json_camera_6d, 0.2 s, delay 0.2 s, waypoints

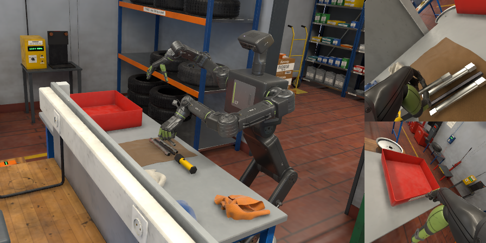R -147 -254 2139, -9 93 35, -95 -18 25, 96, tips 15 -12 123, 21 106 124, 4 106 125, -13 107 122, -28 104 102. L -78 99 1844, -8 93 36, 84 -14 53, 2, tips 17 -33 107, 19 -56 109, 7 -45 63, -10 -43 56, -22 -42 51. Base. Camera 1670, 8 -93 -36
{"right": {"position": [-0.147, -0.254, 2.139], "rotation": [-0.298, 0.309, -0.903, -0.951, -0.182, 0.251], "gripper": 0.096, "thumb": [0.015, -0.012, 0.123], "index": [0.021, 0.106, 0.124], "middle": [0.004, 0.106, 0.125], "ring": [-0.013, 0.107, 0.122], "little": [-0.028, 0.104, 0.102]}, "left": {"position": [-0.078, 0.099, 1.844], "rotation": [-0.541, -0.341, 0.768, 0.837, -0.137, 0.529], "gripper": 0.002, "thumb": [0.017, -0.033, 0.107], "index": [0.019, -0.056, 0.109], "middle": [0.007, -0.045, 0.063], "ring": [-0.010, -0.043, 0.056], "little": [-0.022, -0.042, 0.051]}, "base": [0.000, 0.000, 0.000]}

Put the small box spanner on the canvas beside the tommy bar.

{"right": {"position": [-0.147, -0.254, 2.139], "rotation": [-0.297, 0.308, -0.904, -0.951, -0.182, 0.251], "gripper": 0.096, "thumb": [0.015, -0.012, 0.123], "index": [0.021, 0.106, 0.124], "middle": [0.004, 0.106, 0.125], "ring": [-0.013, 0.107, 0.122], "little": [-0.028, 0.104, 0.102]}, "left": {"position": [-0.088, 0.097, 1.868], "rotation": [-0.591, -0.330, 0.736, 0.803, -0.155, 0.575], "gripper": 0.000, "thumb": [0.018, -0.036, 0.104], "index": [0.020, -0.048, 0.105], "middle": [0.007, -0.045, 0.063], "ring": [-0.010, -0.043, 0.056], "little": [-0.021, -0.041, 0.052]}, "base": [0.000, 0.000, 0.000]}
